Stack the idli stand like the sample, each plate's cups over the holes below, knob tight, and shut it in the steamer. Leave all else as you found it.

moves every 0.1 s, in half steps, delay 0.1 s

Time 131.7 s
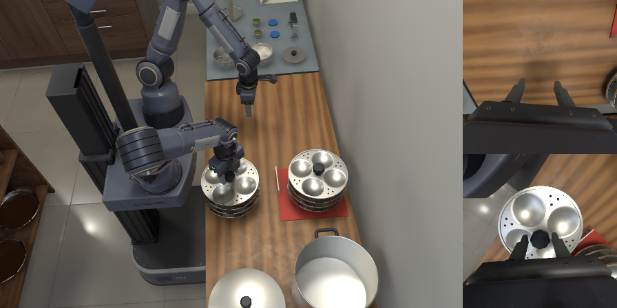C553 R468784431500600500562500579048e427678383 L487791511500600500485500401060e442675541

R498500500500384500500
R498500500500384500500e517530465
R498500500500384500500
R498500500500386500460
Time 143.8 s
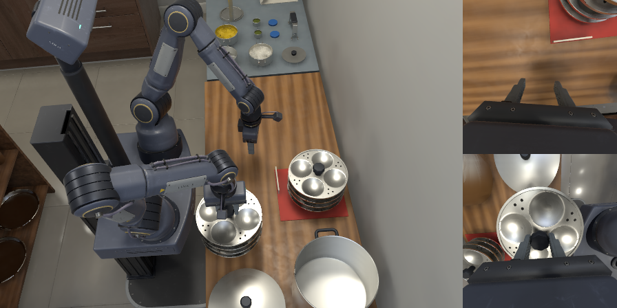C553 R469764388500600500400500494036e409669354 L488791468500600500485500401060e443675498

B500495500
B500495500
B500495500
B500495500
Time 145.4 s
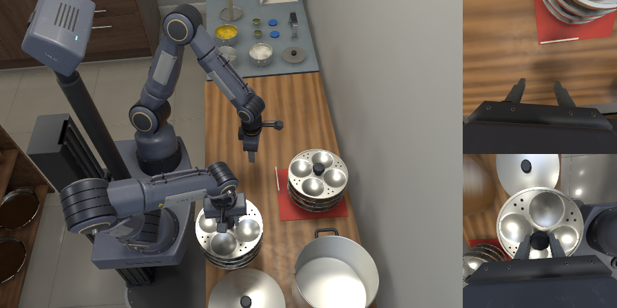C553 R469764379500600500400500494036e409669345 L488791459500600500485500401060e444675489

B500496500
B500496500
B500496500
B500496500
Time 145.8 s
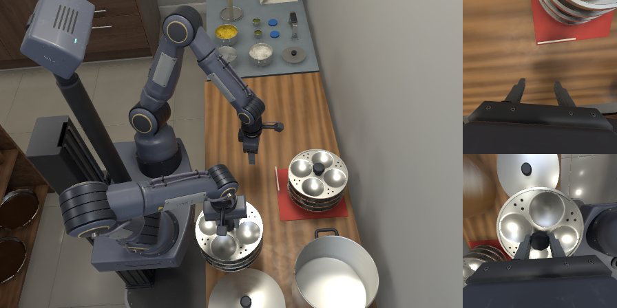C553 R470764377500600500400500494036e409669343 L488791457500600500485500401060e444675487

B500497500
B500497500
hold
B500498500
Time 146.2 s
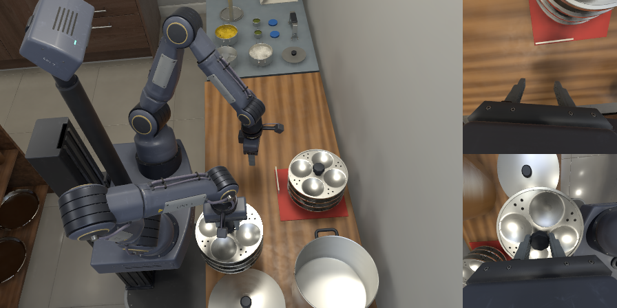C553 R470764376500600500400500494036e409669342 L488791456500600500485500401060e444675486

hold
hold
hold
hold
hold
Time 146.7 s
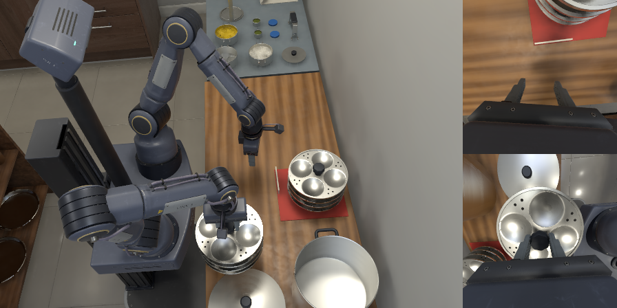C553 R470764375500600500400500494036e409669341 L488791455500600500485500401060e444675485

R500476500
R504458498
R521436491
R539426485
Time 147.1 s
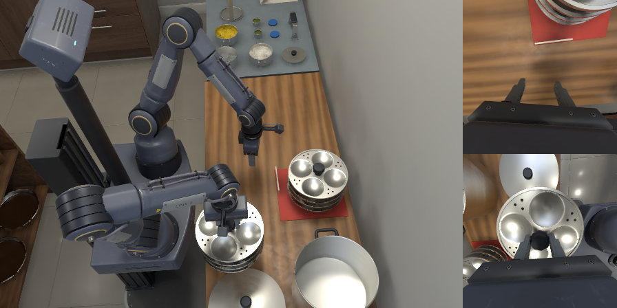C553 R470759375500600500400500494036e408669341 L488791455500600500485500401060e444675485

R560422476
R572428471
R576438470
R574448469
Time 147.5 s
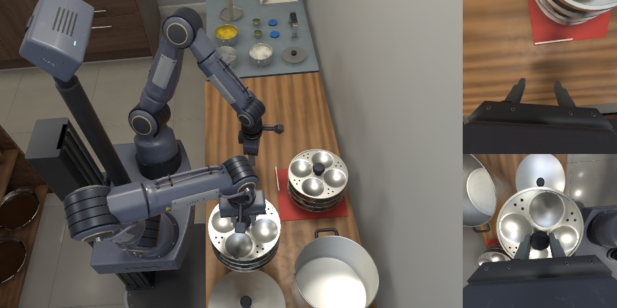C553 R483745370499600500400499494036e412669341 L489791455500600500485500401060e444675485

R564458475498500498500
R552466480
R533474488
R517482493
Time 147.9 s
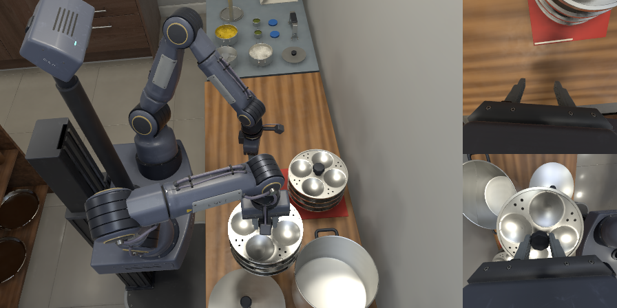C553 R496739365500600499400500494036e421671340 L489791455500600500485500401060e444675485

R504488498
hold
R498492502
hold
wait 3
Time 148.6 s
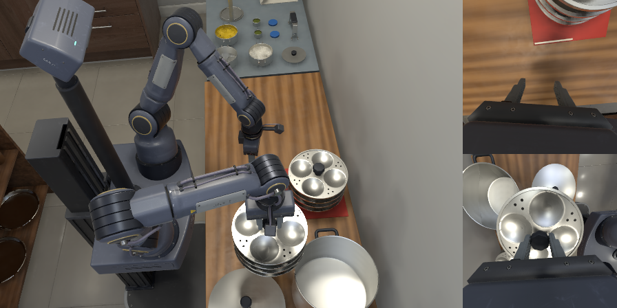C553 R498738364500600499400500494036e423671340 L488791455500600500485500401060e444675485

R496490504
hold
hold
hold
R521492490500502498500
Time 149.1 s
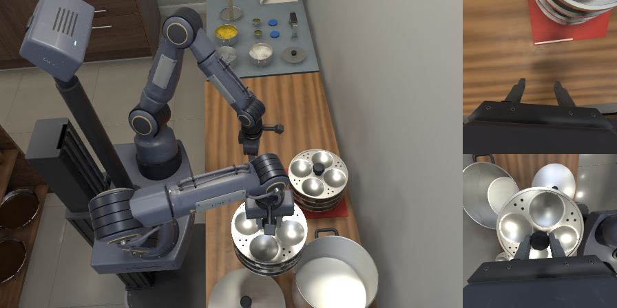C553 R498737364500600499400500494036e423671340 L488791455500600500485500401060e444675485

R550494480500506498500
R581496466500510500500
R597496459500512500500
R606496456498512498500
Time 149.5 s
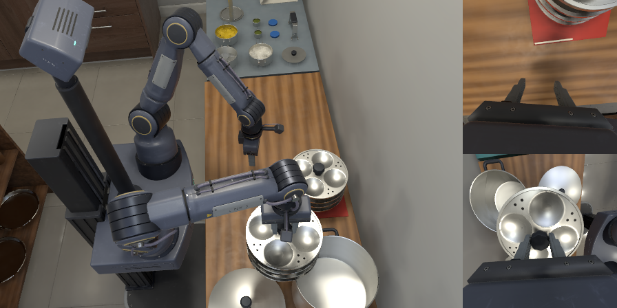C553 R509738359500600499400500499036e431673340 L489791455500600500485500401060e444675485

R604494455498512496500
R595494459498512498500
R583494464500512498500
R564496475500508498500
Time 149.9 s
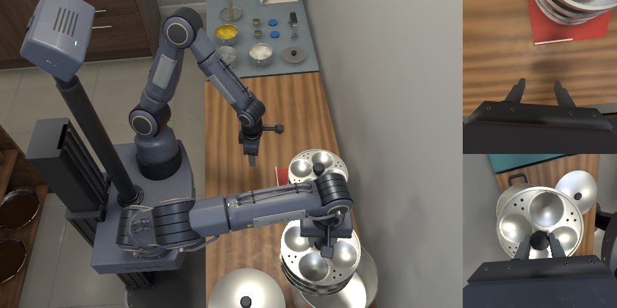C553 R531738350500600498400500508036e450681340 L489791455500600500485500401060e444675485

R547498481500506498500
R533506486e538532501
R525514490
R512524495
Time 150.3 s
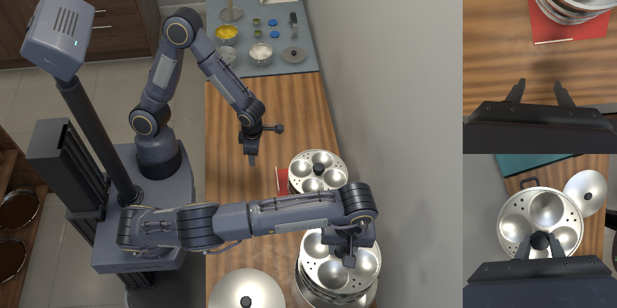C553 R541741346501600498401501511036e461688342 L488791455500600500485500401060e443675485

R502530500
R496536502
R496540502
R498550502
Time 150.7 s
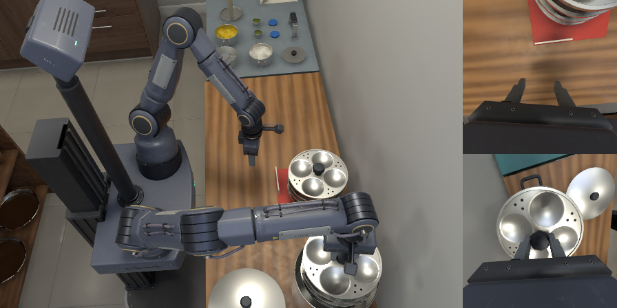C553 R542749345501600498401501511036e463690340 L488791455500600500485500401060e443675485

R498562504
R496570502
R496570500
R496572502
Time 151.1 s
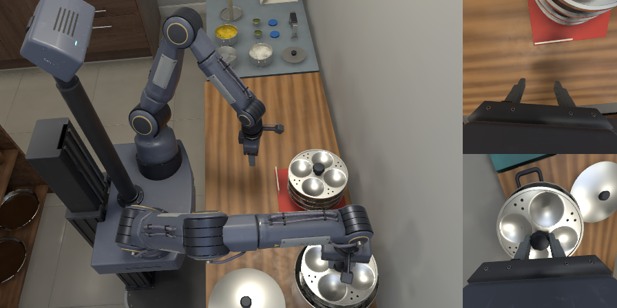C553 R542764345501600498401501511036e464692339 L489791455500600500485500401060e443675485

R496570502e519526489
R498562502
R498554502
R498534502
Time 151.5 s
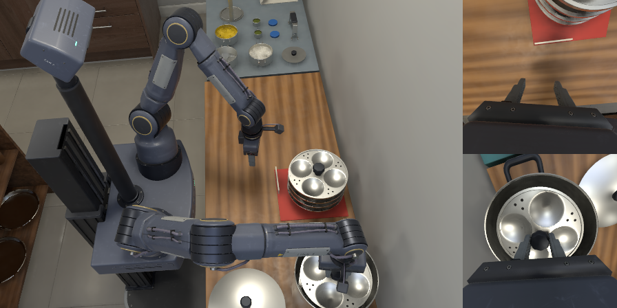C553 R542780345501600498401501511036e467697337 L489791455500600500485500401060e443675485

R496516502
R496502502
hold
hold
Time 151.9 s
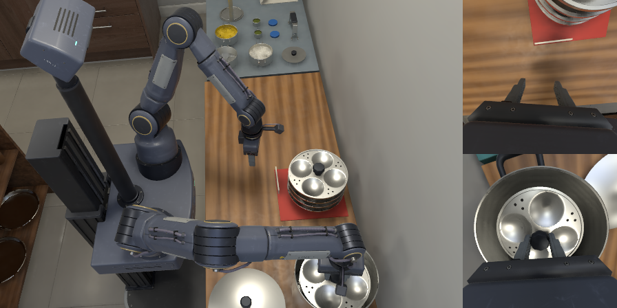C553 R542784345501600498401501511036e468698336 L488791455500600500485500401060e443675485

R498494502
R498492502
hold
hold
hold
R498498502500500500522
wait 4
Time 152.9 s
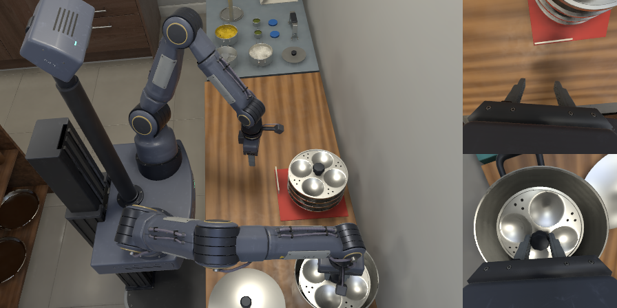C553 R542784345501600498401501511038e468699336 L488791455500600500485500401060e443675485

R496498500
R496498500
R494480500
R488458499
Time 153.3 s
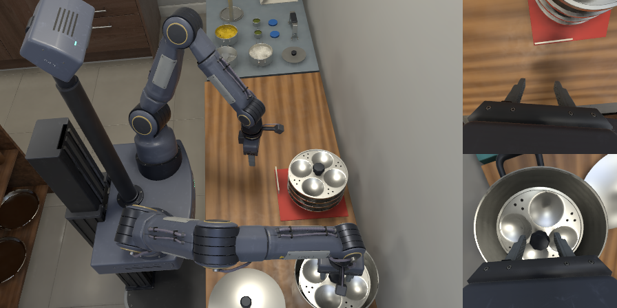C553 R542784345501600498401501511058e468699336 L488791455500600500485500401060e443675485

R462440495
R430438493500498500500
R407450487500496500500
R395470486502496500500
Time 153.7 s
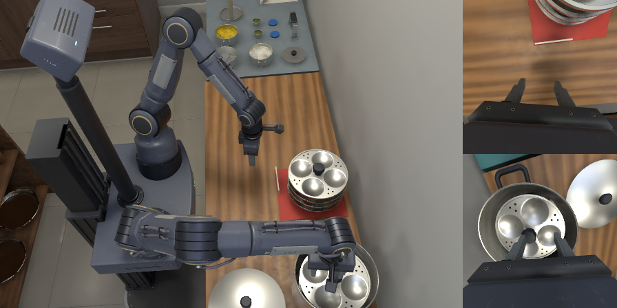C553 R533772344501600498401501510058e460691335 L488791455500600500485500401060e443675485

R387488486502496500500
R387496486502494500500
R387506486500494502500
R389514486500494502500
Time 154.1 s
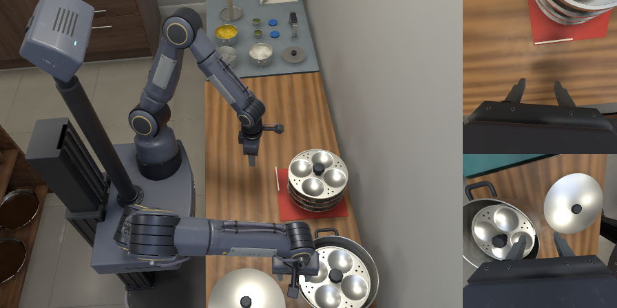C553 R510770341502600499400502506058e440679334 L488791455500600500485500401060e444675485

R393526486502494502500
R397538484
R409556487502496500500
R426572491500496500500
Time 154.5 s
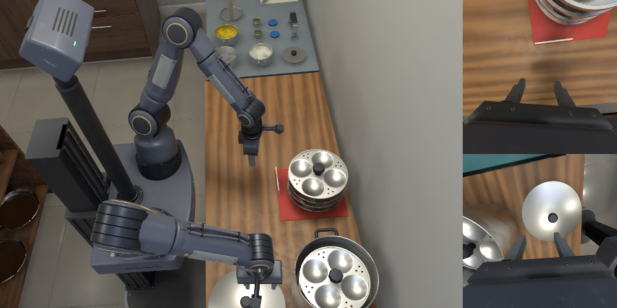C553 R488777338501600500400501503058e425673335 L488791455500600500485500401060e444675485

R450578494500496502500
R472576498e534520474
R488554501500498500500e532520476
R494534502
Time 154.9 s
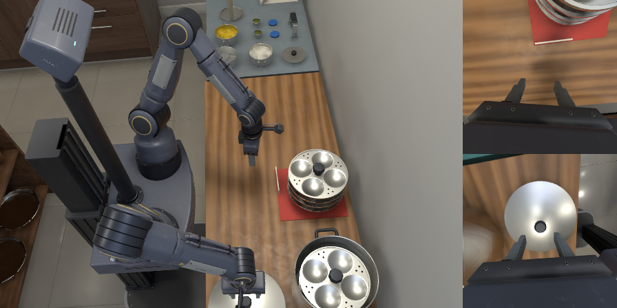C553 R479793337500600500400500500058e426675333 L489791455500600500485500401060e444675485

R498514502
hold
R500500500
hold
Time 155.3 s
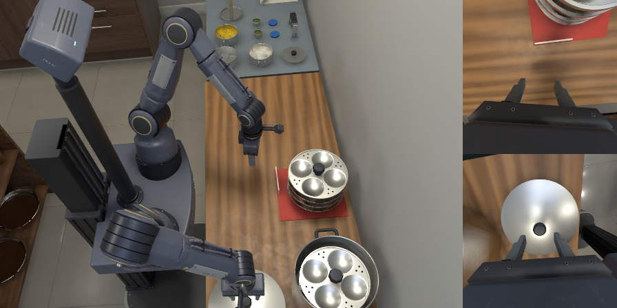C553 R479796337501600500400501500058e429677331 L488791455500600500485500401060e444675485

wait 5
R500498500
hold
hold
hold
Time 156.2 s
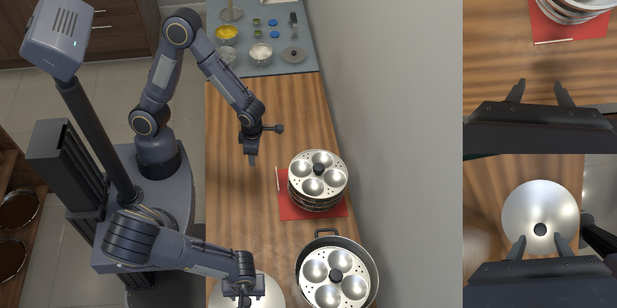C553 R480796336501600500400501500058e430677331 L488791455500600500485500401060e444675485

R496518500
R496538498
R498552498
R500550498
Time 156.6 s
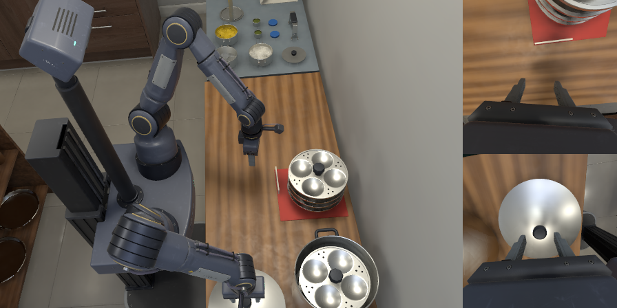C553 R479800336500600500400500500058e433678330 L488791455500600500485500401060e444675485

R498540500500500500500
R498526500
R498512500
hold
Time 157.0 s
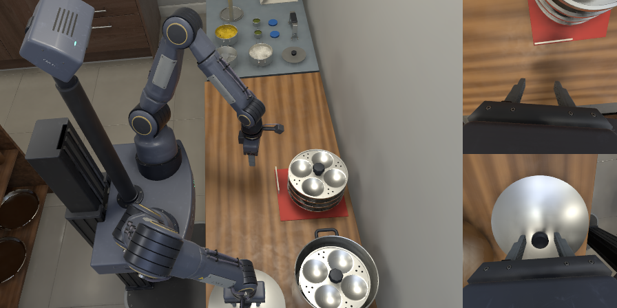C553 R479809336500600500400500500058e440683327 L488791455500600500485500401060e444675485

hold
R498498502500500500460
R498498502500500500460
R498498502500500500460
R498498500500500500460
R498498500500500500461
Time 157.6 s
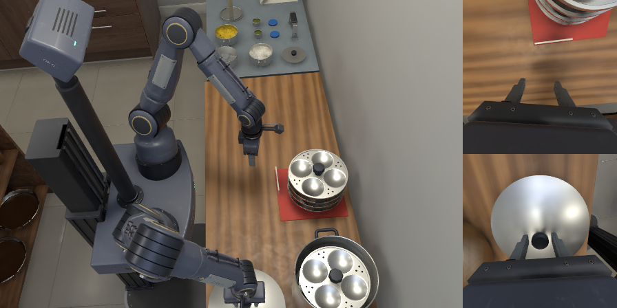C553 R479809336500600500400500500040e440683327 L488791455500600500485500401060e444675485

hold
hold
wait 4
R498480502
R498458502
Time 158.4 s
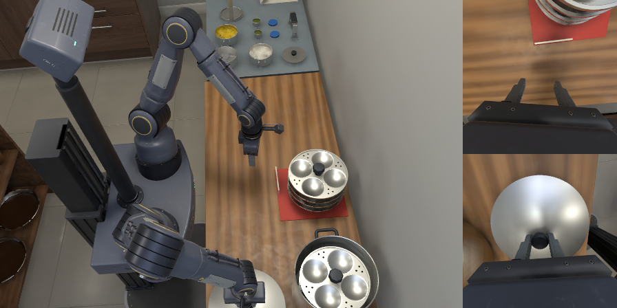C553 R479809336500600500400500500033e440683327 L488791455500600500485500401060e444675485

R498428500
R498404500
R500390500
R500384502
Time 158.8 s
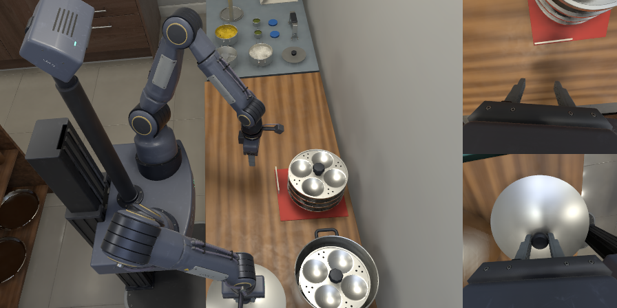C553 R479796336500600500400500500033e430677331 L488791455500600500485500401060e444675485

R500388502
R502386502
R508390507
R519394513
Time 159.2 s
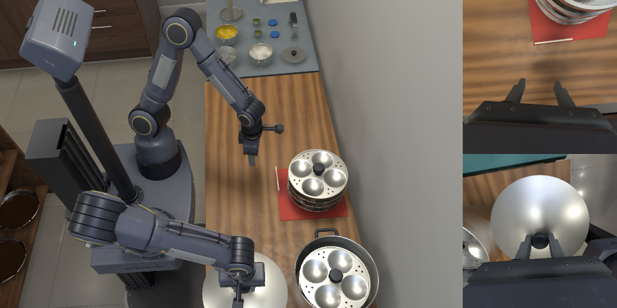C553 R480770336500600500400500500033e414670339 L488791455500600500485500401060e444675485

R540412527
R563436539
R579476548
R581512550
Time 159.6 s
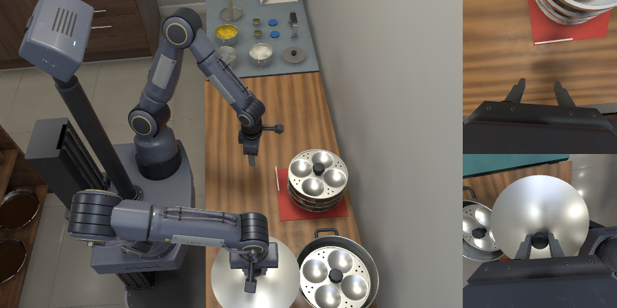C553 R490754342500600500400500500033e414670340 L488791455500600500485500401060e444675485

R567532543
R552532534
R530522522e543516487
R517512511
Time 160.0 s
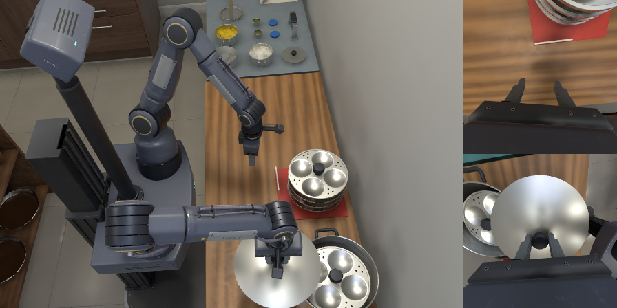C553 R503760350500600500400500500033e429674336 L489791455500600500485500401060e444675485

R506502504
hold
hold
hold
hold
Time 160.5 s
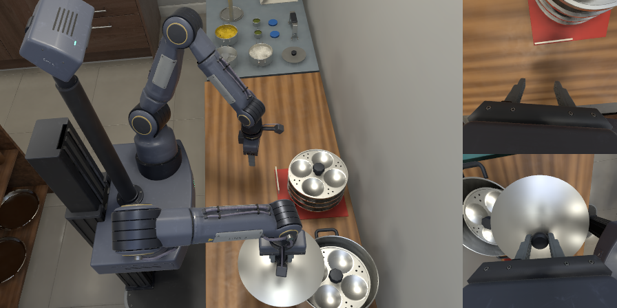C553 R505761351500600500400500500033e433676335 L488791455500600500485500401060e444675485

R522498496
R553498492
R583500488
R599500487
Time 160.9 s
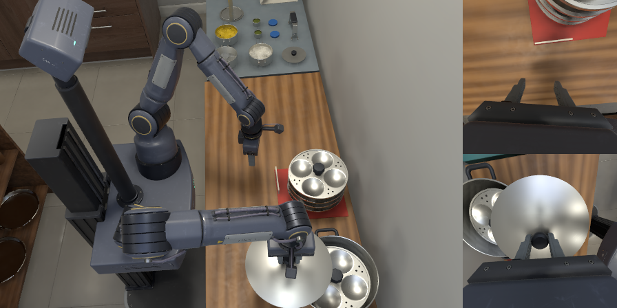C553 R512762350500600500400500500033e437678334 L488791455500600500485500401060e444675485

R601498485
R591498487
R573498489
R551500494
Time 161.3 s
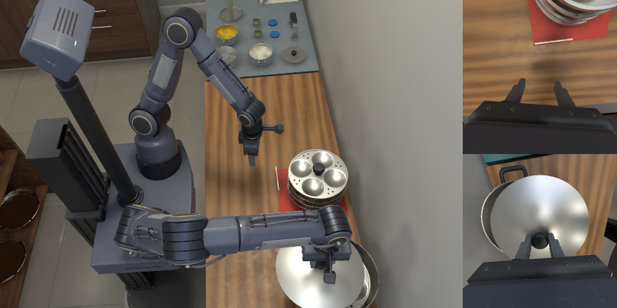C553 R532762347500600500400500500033e454687334 L489791455500600500485500401060e444675485

R534500497
R526502498
R522508498
R518514497
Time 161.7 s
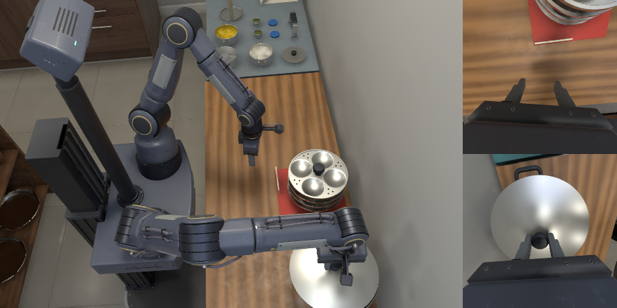C553 R540763346500600500400500500033e462692336 L488791455500600500485500401060e443675485

R510518499
R502522500e510514495
R498520502e507512492
R498516502
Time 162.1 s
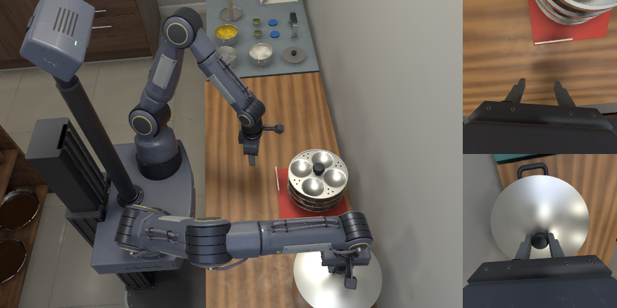C553 R542768345500600500400500500033e465695336 L488791455500600500485500401060e443675485

R498508502
hold
hold
R498496502
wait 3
R498498500500500500535
hold
hold
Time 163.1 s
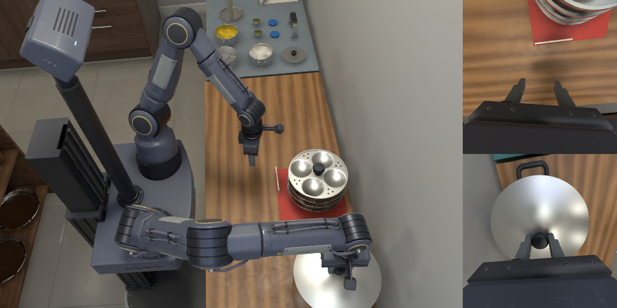C553 R542769345500600500400500500033e465696335 L488791455500600500485500401060e443675485

hold
hold
hold
hold
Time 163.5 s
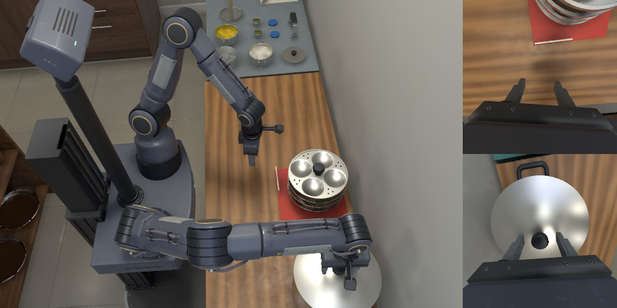C553 R542769345500600500400500500068e465696335 L488791455500600500485500401060e443675485

hold
R496492502
R496476502
R492454503
R482430505
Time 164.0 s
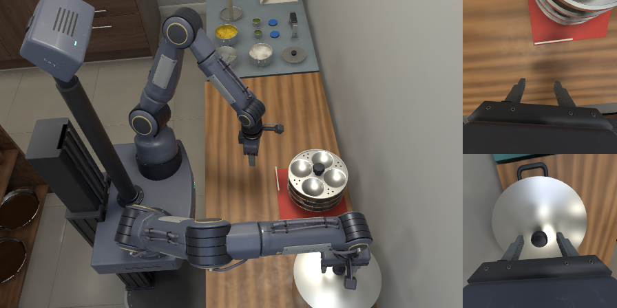C553 R542767345500600500400500500068e465695336 L488791455500600500485500401060e443675485

R471418506
R461416507
R457428509
R457440509
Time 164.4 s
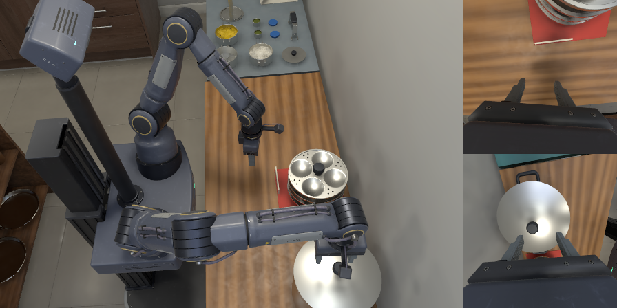C553 R537752346500600500400500500068e459689337 L488791455500600500485500401060e443675485

R466456505
R476474504
R486484503
hold
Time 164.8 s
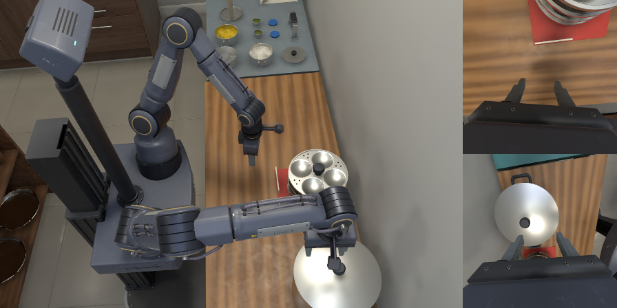C553 R530743347500600500400500500068e452684337 L488791455500600500485500401060e444675485

hold
hold
hold
hold
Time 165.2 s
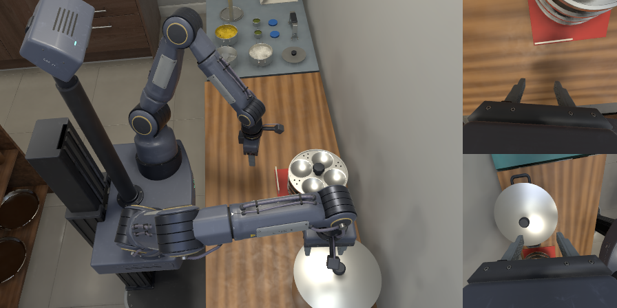C553 R530742347500600500400500500068e452683337 L488791455500600500485500401060e444675485

hold
hold
hold
hold
